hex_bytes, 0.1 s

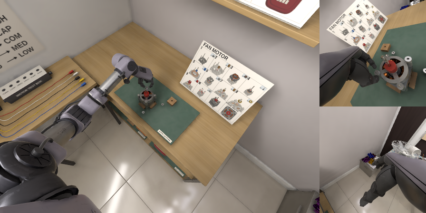R 430 587 -134, 12 94 32, 94 0 -35, 96, tips 15 -12 123, 26 105 124, 5 106 125, -16 106 122, -40 102 103. L -76 722 505, 0 100 0, -99 0 -16, 10, tips 15 -28 124, 22 -64 126, 5 -43 74, -11 -40 66, -27 -37 59. Base. Head 43 63. Camera 833, 0 89 45, 100 0 0

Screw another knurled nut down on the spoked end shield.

8008008008008008000008008008008008008008008008008008008008008008008018008288038017D3E48800800800800800800800800800800800800800800800800800800800800
